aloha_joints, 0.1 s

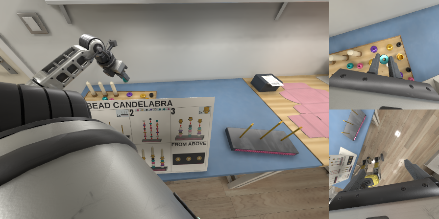R joints -9 137 38 87 -42 110 -154, 346 -312 523, 0 0 -100, 0 -100 0, 110. L joints 141 122 -124 110 -115 79 8, 334 570 181, 46 14 -87, 28 -96 -1, 24. Torso joints 466. Base. Head 44 48. Camera 97 55 517, 48 47 -74, 70 -72 0
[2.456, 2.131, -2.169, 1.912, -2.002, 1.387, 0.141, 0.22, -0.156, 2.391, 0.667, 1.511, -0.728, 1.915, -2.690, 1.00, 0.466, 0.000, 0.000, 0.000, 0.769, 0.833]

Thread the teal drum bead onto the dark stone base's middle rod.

[2.422, 2.003, -2.257, 1.982, -1.994, 1.322, 0.328, 0.13, -0.155, 2.391, 0.668, 1.508, -0.727, 1.918, -2.691, 1.00, 0.465, 0.000, 0.000, 0.000, 0.767, 0.832]
